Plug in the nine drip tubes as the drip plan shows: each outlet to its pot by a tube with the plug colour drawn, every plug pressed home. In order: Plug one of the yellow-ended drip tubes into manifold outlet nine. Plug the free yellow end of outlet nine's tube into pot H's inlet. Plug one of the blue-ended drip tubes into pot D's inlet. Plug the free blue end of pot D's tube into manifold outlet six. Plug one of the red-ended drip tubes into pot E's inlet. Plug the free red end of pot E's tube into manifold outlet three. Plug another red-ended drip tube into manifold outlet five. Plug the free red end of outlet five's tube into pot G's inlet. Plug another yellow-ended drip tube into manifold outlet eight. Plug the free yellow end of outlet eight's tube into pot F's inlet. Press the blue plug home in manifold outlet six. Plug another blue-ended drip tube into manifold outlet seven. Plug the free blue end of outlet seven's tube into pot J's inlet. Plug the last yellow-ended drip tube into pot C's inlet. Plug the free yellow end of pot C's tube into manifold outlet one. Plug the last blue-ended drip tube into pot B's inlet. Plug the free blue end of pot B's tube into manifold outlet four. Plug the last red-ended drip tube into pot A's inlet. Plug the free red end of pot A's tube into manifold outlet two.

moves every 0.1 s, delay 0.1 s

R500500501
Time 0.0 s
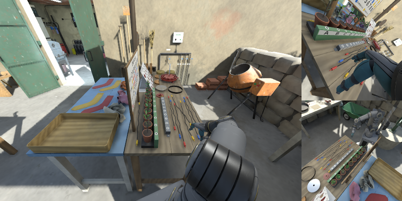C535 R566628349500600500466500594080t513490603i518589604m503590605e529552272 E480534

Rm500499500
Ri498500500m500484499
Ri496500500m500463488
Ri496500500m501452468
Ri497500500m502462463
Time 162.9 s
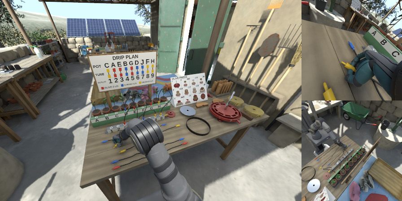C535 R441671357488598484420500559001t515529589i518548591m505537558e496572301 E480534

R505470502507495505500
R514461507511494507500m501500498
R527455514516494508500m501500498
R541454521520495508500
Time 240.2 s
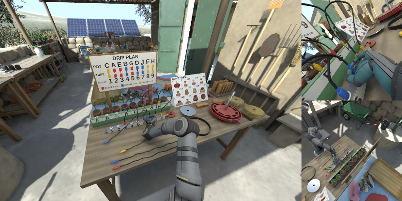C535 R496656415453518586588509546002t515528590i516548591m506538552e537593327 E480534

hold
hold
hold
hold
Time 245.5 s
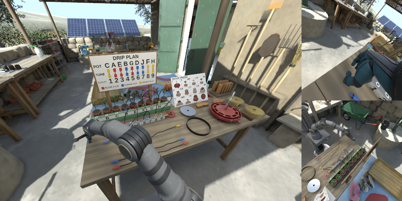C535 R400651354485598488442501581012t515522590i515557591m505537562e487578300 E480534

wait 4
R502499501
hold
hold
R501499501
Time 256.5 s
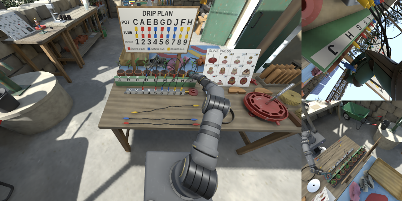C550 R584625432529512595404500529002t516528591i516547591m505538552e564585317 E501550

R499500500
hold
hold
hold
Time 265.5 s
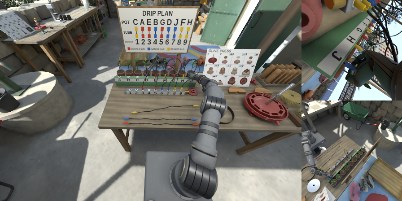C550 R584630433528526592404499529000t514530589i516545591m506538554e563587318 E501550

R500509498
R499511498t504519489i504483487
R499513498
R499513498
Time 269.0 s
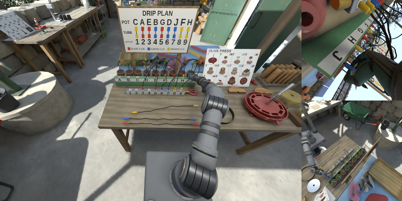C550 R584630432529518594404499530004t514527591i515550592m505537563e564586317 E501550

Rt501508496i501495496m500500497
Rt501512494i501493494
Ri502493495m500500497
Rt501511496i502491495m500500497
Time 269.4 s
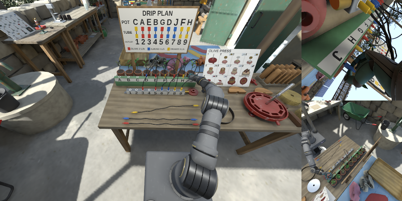C550 R584630432529518594404499530002t515527590i515547591m506537560e564586317 E501550

hold
Rm500500497
hold
hold
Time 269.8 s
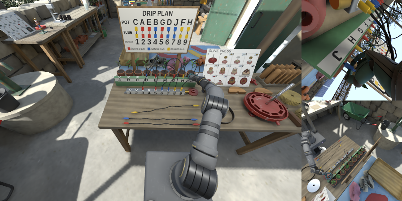C550 R584629432529518594404499530001t515528590i517548591m506537557e564586317 E501550

Rt502514492i501486491m500500498
R501500500t502515492i501485491m500500498
R501501501t503516491i502484490m500500498
R501502501m500501498
R500503500
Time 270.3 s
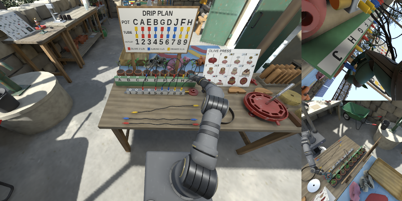C550 R584630432529518594404499530001t515528590i516547591m506537554e564586317 E501550

R500504500
R500506500
R500507500
R500509500
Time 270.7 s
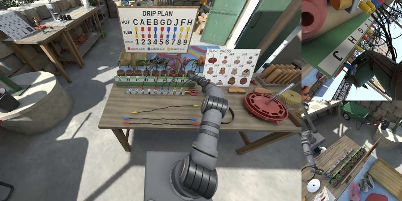C550 R584630432529518594404499530001t514528590i515547591m506538553e564587318 E501550

R501510500500500499500
R501511500
R501513500
hold
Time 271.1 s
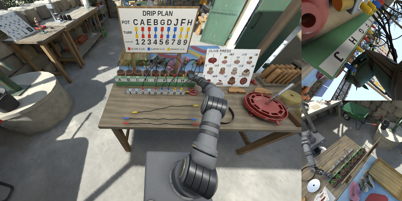C550 R584631433529517594404500529001t513529589i515547592m506538553e564587318 E501550

R501510500
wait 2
R500507500t504512495i503488493
R500506500t501504498i501495498
R500505500t500499500i500501500
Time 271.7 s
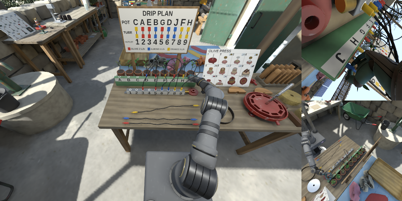C550 R584632433529517594404500529001t513529590i515547592m506538553e564588318 E501550

R500503500t500499500
R500500497t501498500i500501499
R499497491t501498500i500502499
R502496481t500494500i499506499m500500501
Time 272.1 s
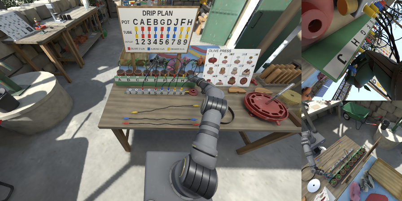C550 R584633432529518594404500530004t513527590i515550592m506538553e564588318 E501550

R506495471t500495500i499508499m500499505
R515495461499501501500t501497501i499506500m500500505
R521496453498503502500t501500500i500502500m500500505
R523496445494508506500m500500505
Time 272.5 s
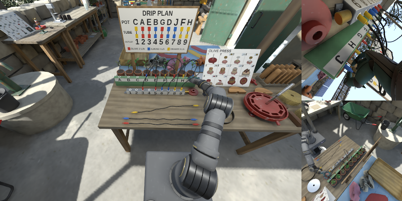C550 R585632425529518594405500530013t513521590i514557591m506537557e564581314 E501550

R519496439490514510500t501501500
R513495433486520515500
R506495430483524519500
R493496434482525523500m500500501
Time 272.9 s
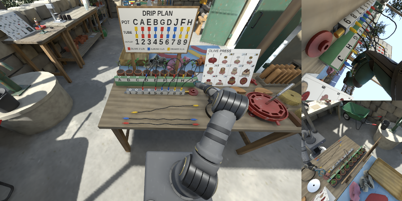C550 R592631407538528588409495541012t514522590i515557591m506537561e563567305 E501550

R477496441483524525500
R457497453486522526500
R440497463488520527500
R428498470489517526500
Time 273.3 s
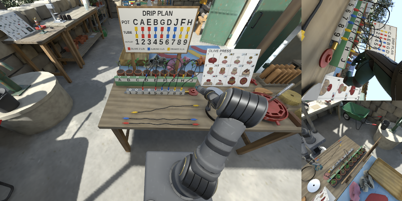C550 R588630387549553570426483565011t515523590i515556591m506537562e555553292 E501550

R422498473489515526500
R420499474488512525500
R420501475487511524500
R421505476486510525500
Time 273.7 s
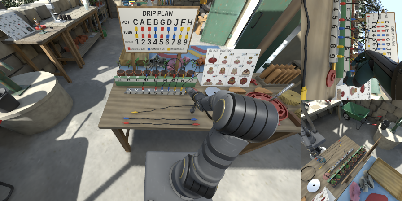C550 R565630378542573554445473579011t515523590i515556591m506537562e545546280 E501550

R422509476484511526500
R423514477481511527500
R424517477479511528500
R426518479477511529500
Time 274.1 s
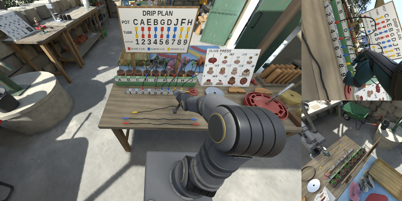C550 R540632370525589537462474589011t515523590i515556591m506537562e539544272 E501550

R429517480476512530500
R435514482477511528500
R442510484479510526500
R455505487484508521500e507502511
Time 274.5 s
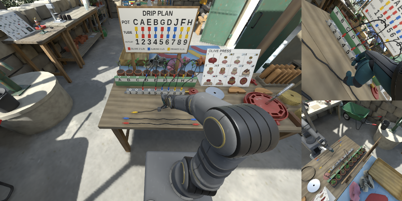C550 R517638363499599512480488597011t515523590i515556591m506537562e537544274 E501550

R467502491489506516500
R481500495
R490500498497501505500
hold
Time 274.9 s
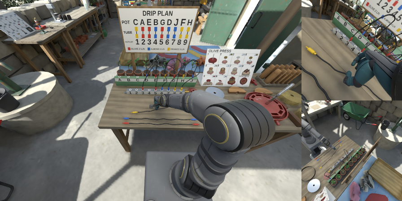C550 R504640358481598499489499599011t515523590i515556591m506537562e538544276 E501550

R499500501499500501500
hold
hold
hold
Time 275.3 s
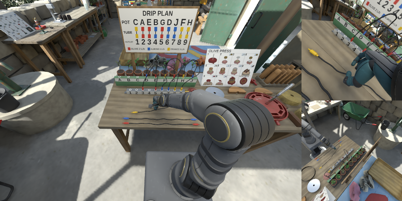C550 R503640358479598498489500599011t515523590i515556591m506537562e539545277 E501550

B500501500
B500509500
B500524499
B499540499
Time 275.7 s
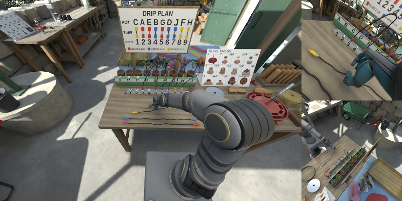C550 R503640358478598497489500599011t515523590i515556591m506537562e538545277 E501550

B499550499
B499551499
B499545499
B499532499
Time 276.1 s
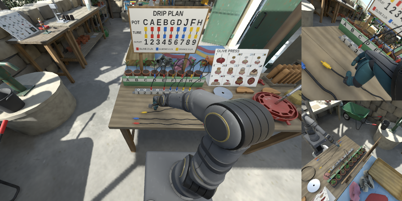C550 R503642355479598497489500599011t515523590i515556591m506537562e539547274 E501550

R503499500 B500516499
hold
hold
hold
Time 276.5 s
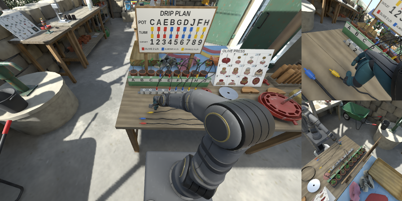C550 R505643358479598497489500599011t515523590i515556591m506537562e541548276 E501550

hold
hold
hold
R499507500
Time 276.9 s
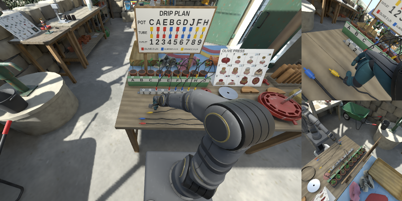C550 R504649355479598497489500599011t515523590i515556591m506537562e540554274 E501550

R496515500
R494525500
R492531500
R491535499
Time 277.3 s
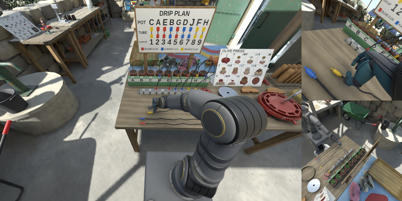C550 R503654355479598497489500599011t515523590i515556591m506537562e539555277 E501550

R491535499
R493532499
R495527499
R496521500
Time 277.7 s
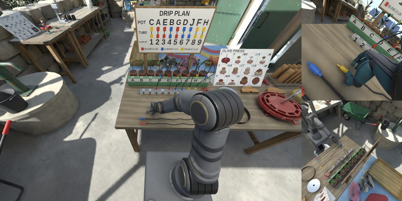C550 R500664355479598497489500599011t515523590i515556591m506537562e536558285 E501550

R497516500
R498510500
hold
R500502500
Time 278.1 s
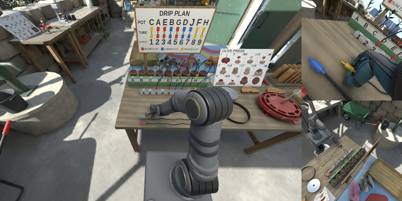C550 R499669355479598497489500599011t515523590i515556591m506537562e534560289 E501550

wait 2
Rt500502500i500497500
Rt500505500i500495500
hold
Ri501495500
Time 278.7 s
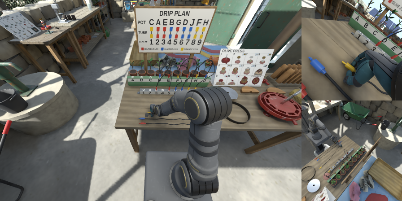C550 R499670355479598497489500599007t515525590i515553591m506537562e534560290 E501550

Ri501495500
hold
Rt500500499i500498499
Rt501506497i501493496m500500498
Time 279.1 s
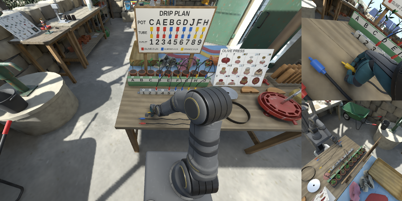C550 R499670355479598498489500599004t515527590i516549592m506537562e534560290 E501550

Rt501513493i502488492m500500497
Rt502514493i503487492
R500499500501499499500t501512495i501489495m500500497
R500494500502498499500t501506498i499494498m500500497
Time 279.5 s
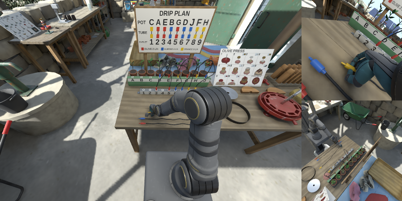C550 R499670355479598497489500599001t514528589i517548590m506537560e534560290 E501550

R500487500504497497500
R501476501509494495500t502506498m500500497
R500466503513491493500
R499458510517488490500
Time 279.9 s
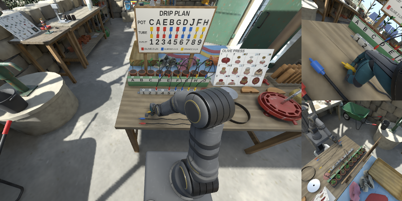C550 R499665355482598502485495599002t515528590i515548592m506537556e533559287 E501550

R499454519520486487500m500500498
R499454527522486485500
R499454533524486483500
R499456536524487482500m500501498
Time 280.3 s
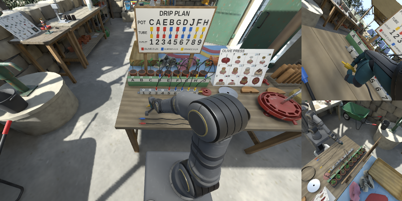C550 R499652361494597521469478592002t515528590i515548592m506537554e532555278 E501550

R499458537523487481500t501508497i501493496
R499462537521489480500t502509496i502491495
R499468537520490478500t501511495i502490494
R499477537518491477500t502512494i503488493
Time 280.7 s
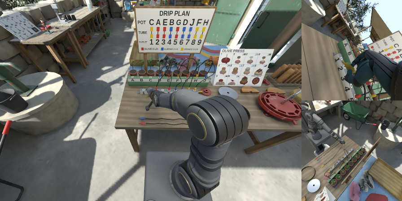C550 R499639374509589545451465580002t515528590i515548592m506538552e531555276 E501550

R499484537517491475500t502514493i503487492
R499490537515492473500t502515492i503486491
R498493537515493471500
R498495535514493470500t501516491i503485490
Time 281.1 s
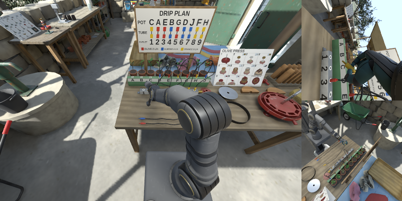C550 R499633385526575561435467568002t516529590i515548591m506538552e527557281 E501550

R498496535514494470500
R499498537514494471500
R500500540514495473500
R500504545513496476500
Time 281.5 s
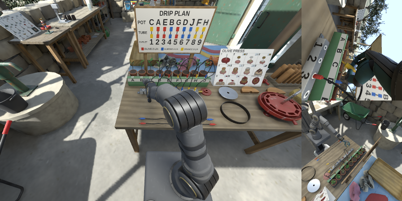C550 R499631397542554573422481560001t515529589i516548591m506538552e519562287 E501550

R501505550512497480500
R501507553512497482500
R502508554512497483500
R501508553512497484500
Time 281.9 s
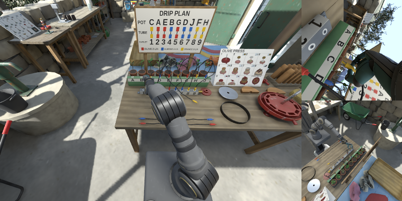C550 R499632413550533580417492555001t515529589i516548591m506538552e512571296 E501550

R502508551511497485500
R502507542509497488500
R502505531507497491500
R502503518
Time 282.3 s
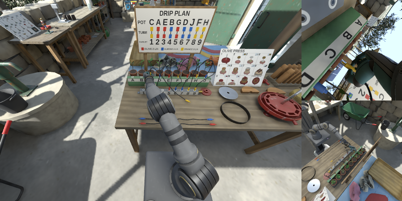C550 R499634428551516584415499552001t515529589i516548591m506538552e508585306 E501550

hold
Rt502512495i502488493
Rt502507498i501492496
hold
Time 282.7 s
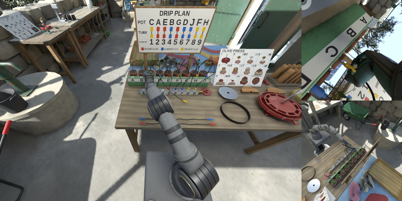C550 R499635431551512585414501551001t515529590i515548592m506538552e508590309 E501550

hold
hold
hold
hold
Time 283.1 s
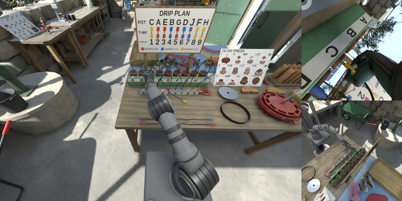C550 R499635431550512585414500551002t516528591i516548592m506538552e508590309 E501550

hold
R500500500499500500500
R500501499495500502500
R500502499492500503500
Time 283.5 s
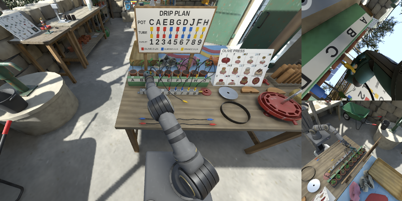C550 R499635431550513585414501551002t516528591i516548592m506538552e508590309 E501550

R501503499
R501504499
R501506500498500501500
R501506500
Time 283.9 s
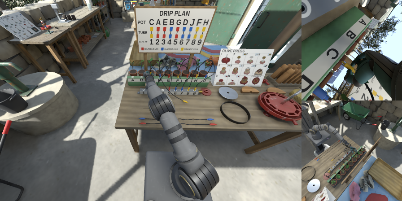C550 R499636431550519584414502551002t516528591i516548592m506538552e509589309 E501550

R501506500
R501506500
R501506500
R501506500
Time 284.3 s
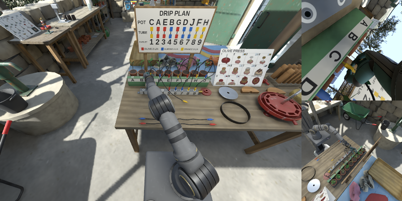C550 R499638431550520584414502551002t516528591i516548592m506538552e509590310 E501550

hold
Rt501510495i502491495
Rt501512494i502489494
Rt502513493i502488492
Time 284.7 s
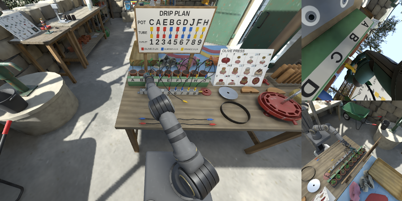C550 R499639431550520584414502551002t515528591i517548592m506538552e509590310 E501550

Rt502514492i501486491
Rt502516491i503485490
hold
hold
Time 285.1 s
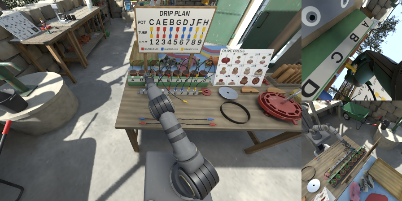C550 R499639431550520584414502551001t515529590i516548591m506538552e509590310 E501550

R501502500i503484490
R501504499
R501506499
R502508499
R502510500
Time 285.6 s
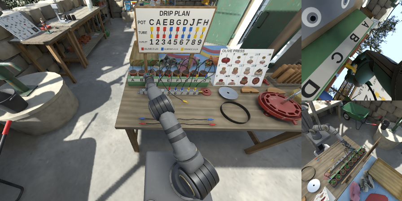C550 R499640431550520584414502551001t515529590i516548592m506538552e509591310 E501550

R502511500
R501512500
R501512500
R501510500
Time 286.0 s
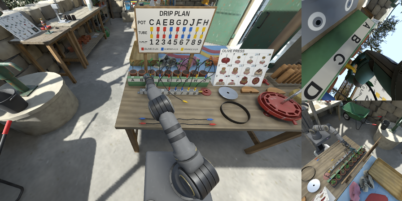C550 R499641431550520584414501551001t514529590i516548592m506538552e509592311 E501550

hold
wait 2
R501507500t504511495i503488493
R501506500t501503499i500496499
R501505500t500499500i500501500
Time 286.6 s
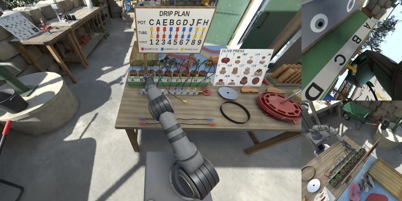C550 R501636432550520584414501551001t513529590i515548592m506538552e511587312 E501550

R501504499t500499500
R500500497t501498499i500502499
R497497491500500500500i500502499
R495494478498500502500t500494501i499507499m500499502
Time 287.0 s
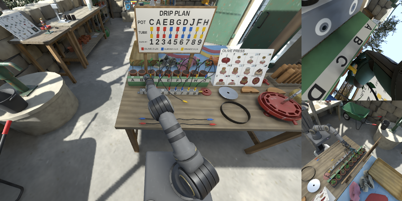C550 R499643431550520584414502551005t512527590i515550592m506538552e509592311 E501550

R494492464495501504500t500495501m500499506
R496489447491501507500t501497501m500499507
R499488434487501510500i500501500m500499506
R501486424484501513500m500500505
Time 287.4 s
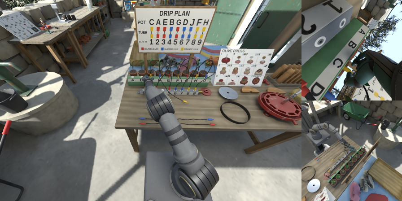C550 R497641422550525583414501551012t513522591i514557591m506537557e508584305 E501550

R504486421483501514500
R510488424482503516500
R519491432482506518500
R535494448481512521500
